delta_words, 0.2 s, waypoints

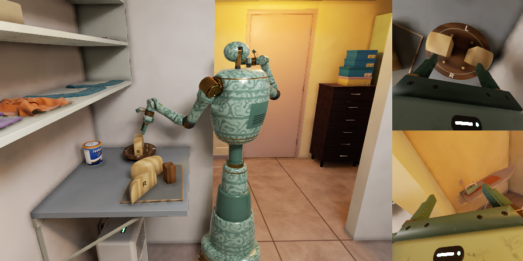R 342 75 2061, -94 7 34, 34 18 92, 110. L -386 524 1620, -37 92 -14, -27 4 96, 91. Base. Camera 718, 0 31 95, 100 1 0

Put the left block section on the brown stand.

R right 1 L right 40 down 4 near 96 tipnear 1 ccw 8 B500500500
